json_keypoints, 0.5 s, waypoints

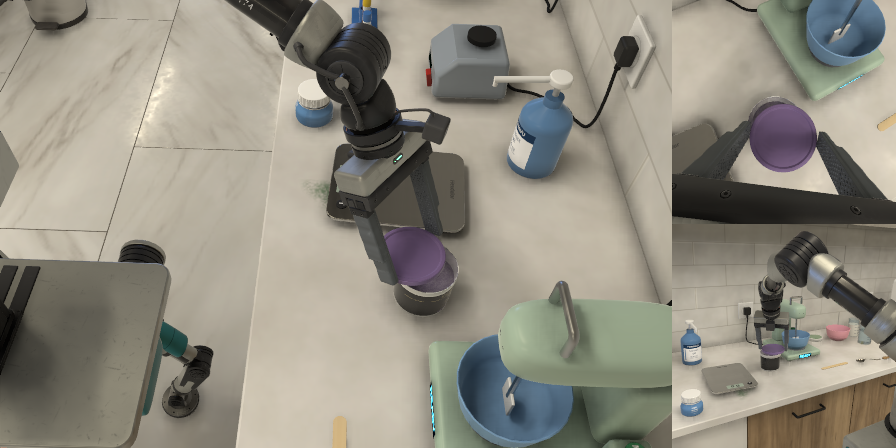R 688 -3 1017, 32 -25 -91, -61 -79 0, 95. Camera 588 -508 1710, 0 62 -79, 100 3 2
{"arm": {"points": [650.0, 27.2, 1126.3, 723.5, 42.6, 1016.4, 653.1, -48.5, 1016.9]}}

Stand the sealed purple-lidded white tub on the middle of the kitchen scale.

{"arm": {"points": [671.6, 29.2, 1108.0, 743.4, 36.3, 999.9, 682.4, -42.6, 1000.2]}}
